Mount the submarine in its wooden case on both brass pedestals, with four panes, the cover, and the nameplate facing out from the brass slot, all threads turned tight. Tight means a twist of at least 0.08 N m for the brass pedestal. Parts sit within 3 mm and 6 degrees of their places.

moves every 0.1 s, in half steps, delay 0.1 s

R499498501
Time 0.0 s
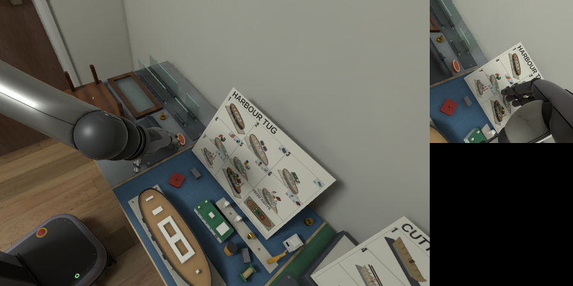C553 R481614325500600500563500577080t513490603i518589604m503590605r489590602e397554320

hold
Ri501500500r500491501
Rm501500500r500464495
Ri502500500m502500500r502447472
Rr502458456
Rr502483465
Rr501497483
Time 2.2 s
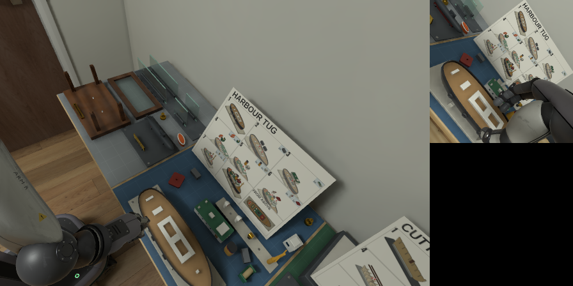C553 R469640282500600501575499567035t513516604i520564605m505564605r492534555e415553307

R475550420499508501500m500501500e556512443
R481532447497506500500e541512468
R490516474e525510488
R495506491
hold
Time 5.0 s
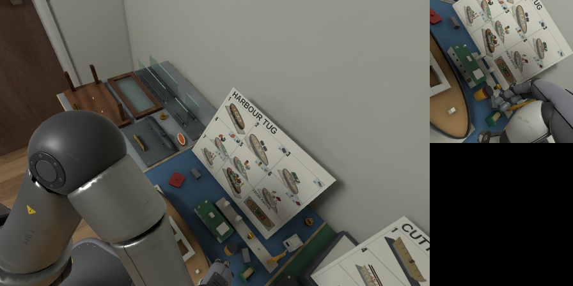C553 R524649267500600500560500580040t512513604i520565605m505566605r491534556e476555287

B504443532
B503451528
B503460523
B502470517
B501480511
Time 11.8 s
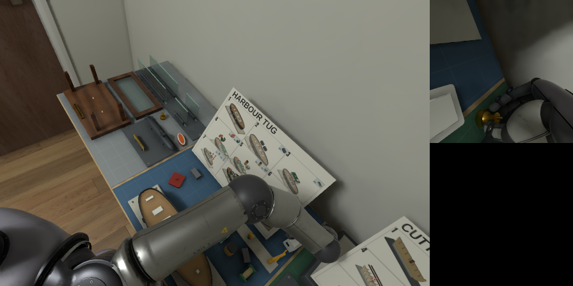C553 R611683296519597483567500574012t513527604i520550606m505552605r492534556e528598295

Rt500504500i500493499m500495500
Rt500504500i500494499m500494500
Rt499500500i500498499m500494500
Rt500503499i499498499m500499499
R497498500t501508498i499497499m500498498r500500499
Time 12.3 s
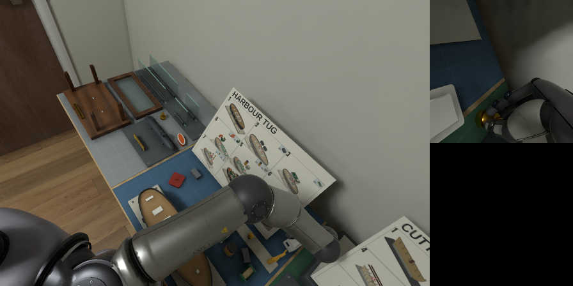C553 R610683296519597483567500574004t512528605i520544605m505546606r492534556e528598295

Rt501511497i499496499r500500497
Rt501509497m500496498
Ri499495498m500495497r500500498
Rr500500498
Rr500500498
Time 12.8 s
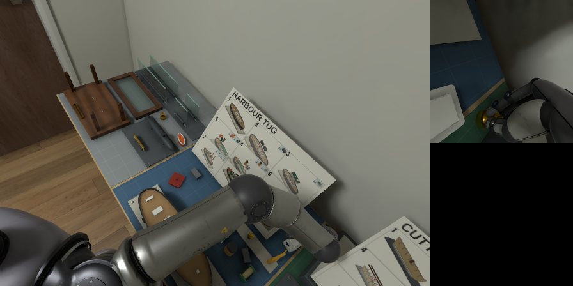C553 R610683296519597483567500574001t513531604i521543605m506547605r492534553e528598295

hold
Rm499496498r500500498
hold
hold
R497492500t501508498r500501498
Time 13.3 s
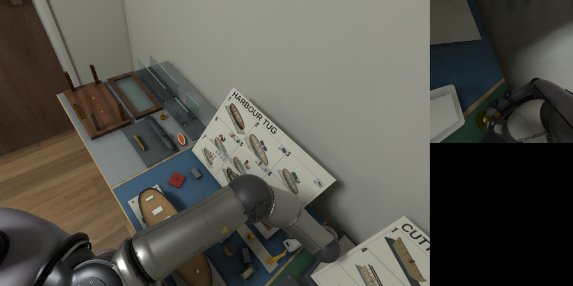C553 R610683296519597483567500574001t513531604i520542605m505546605r492534550e528598295

R497480500e502480496
R497460500e503462494
R497444500e502448496
R497436500m500495498r500501499e499444499
R497438500e499448501
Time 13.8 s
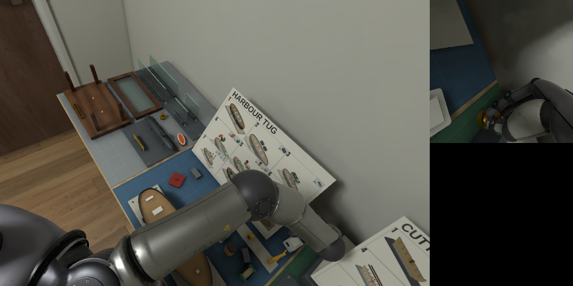C553 R610675296519597483567500574000t513532604i520542605m505547605r491535548e528590294

R497446500e500452500
R499456499e501458499
R499470499e506468497
hold
hold
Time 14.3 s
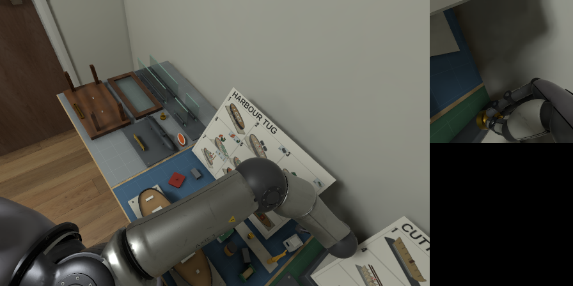C553 R610667296519597483567500574000t513532604i520542605m505547605r491536547e528581294

hold
hold
hold
R482480492
R465460483
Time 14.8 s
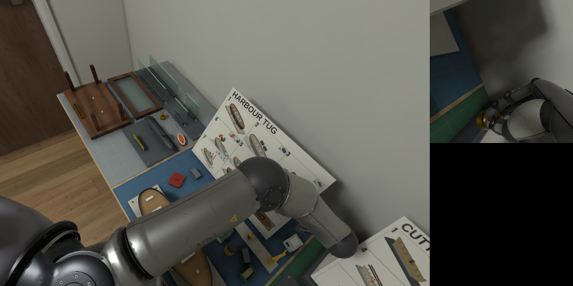C553 R610667296519597483567500574000t513532604i520542605m505547605r491536547e528580295

R440434470
R424416461i499498500
R411406456
R406404459499498501500t500509497i498496499m500493497
R395416477498486504500t501510497i498495498
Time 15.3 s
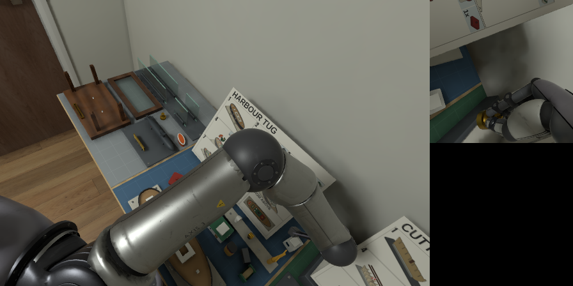C553 R595650289520596483567500575000t513532604i520542606m505547605r491536547e518562296

R387430500497470508500t501511496
R380456531495450513500
R380478555494436514500m499493496
R382494572494428517500
R383500580494426517500
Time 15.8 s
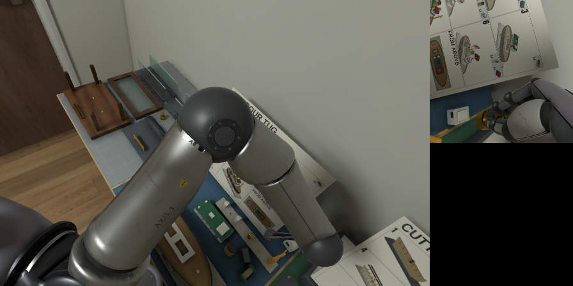C553 R571642295518597486537506593000t513532604i520542605m506547605r491536547e504550299

R384500581494424517500
R383502582494424517500
R383502582494424517500
R383502582494426517500
R383502582494426517500
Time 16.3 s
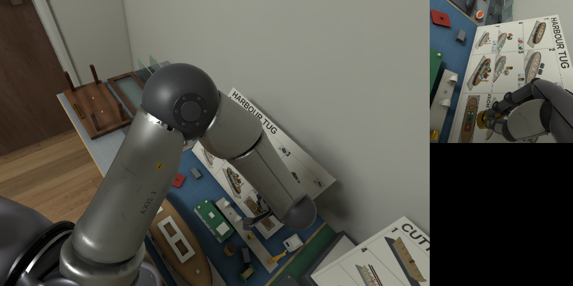C553 R547642312514599490483512598000t513532604i520542605m505547605r491536547e493548304

R383502582494426517500
R383504580495424513500
R383502580498424510500e451506518
R383502580501424510500
R384500581501426510500
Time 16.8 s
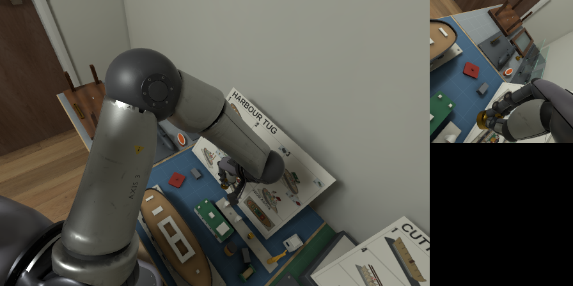C553 R523643330509599494434511574000t513532604i520542605m505547605r491536547e481549309

R384502581501426510500e468504510
R384504581501426510500e477504507
R384502581501426510500e490502504
R385502578502426509500e497508508
R386500580502426509500e498516515
